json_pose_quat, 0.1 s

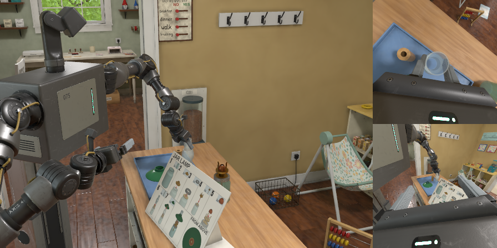R 314 -86 1241, -11 99 -7, 94 13 31, 110. L 292 666 937, 27 49 -83, 88 -47 1, 41. Camera 909 -1031 1712, -33 88 -34, 94 34 -1
{"right": {"position": [0.314, -0.086, 1.241], "rotation": [0.431, -0.395, -0.616, -0.529], "gripper": 0.110}, "left": {"position": [0.292, 0.666, 0.937], "rotation": [0.146, -0.821, -0.491, -0.250], "gripper": 0.041}}

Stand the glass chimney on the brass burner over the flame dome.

{"right": {"position": [0.315, -0.087, 1.241]}, "left": {"position": [0.315, 0.646, 0.974], "rotation": [0.138, -0.836, -0.466, -0.254], "gripper": 0.031}}
